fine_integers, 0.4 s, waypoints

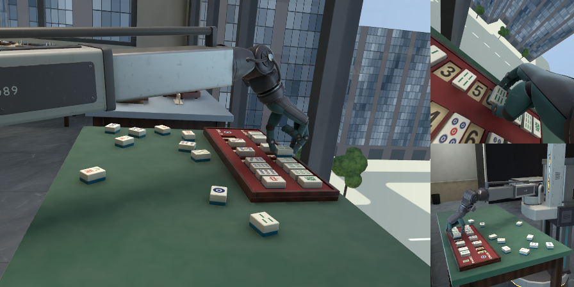R 698 509 54, -1 0 -100, 98 20 -1, 38, tips 15 18 122, 24 71 123, 6 71 123, -8 29 64, -17 31 57. Base. Camera 491 -364 306, 4 96 -28, 100 -1 9
69842,50856,5439,-19819,-24279,146,3786,1468,1792,12170,2375,7067,12277,646,7089,12274,-761,2897,6421,-1707,3070,5678,0,0,0

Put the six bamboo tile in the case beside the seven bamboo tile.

69622,51011,3651,-19911,-24220,135,2294,1534,2882,11969,2340,6520,12200,619,6603,12127,-786,2927,6300,-1583,3079,5819,3,-4,-1
